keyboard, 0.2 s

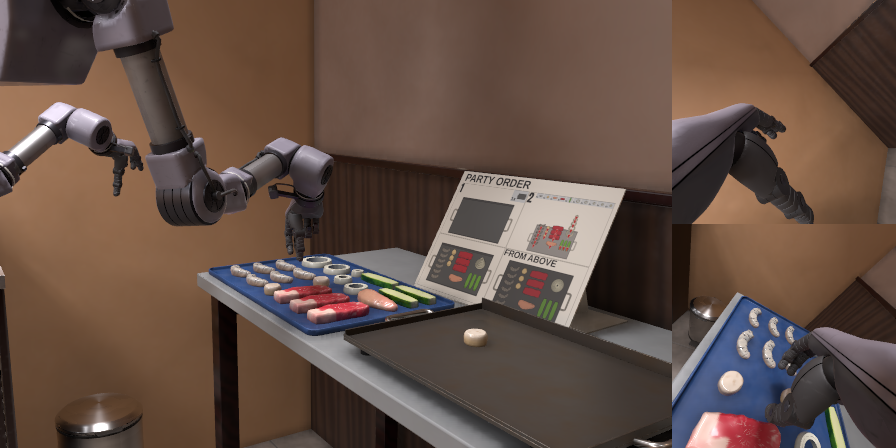R -86 314 1432, 0 100 0, -24 0 97, 50, tips 15 14 124, 23 79 125, 5 79 125, -11 40 66, -27 37 59. L -520 173 1633, -8 88 47, -17 45 -87, 96, tips 15 12 123, 26 -105 124, 5 -106 125, -16 -106 122, -40 -102 103. Base. Camera 1261, 0 17 98, 100 0 0

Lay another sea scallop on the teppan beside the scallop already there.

R> a21 f13 s9 e6
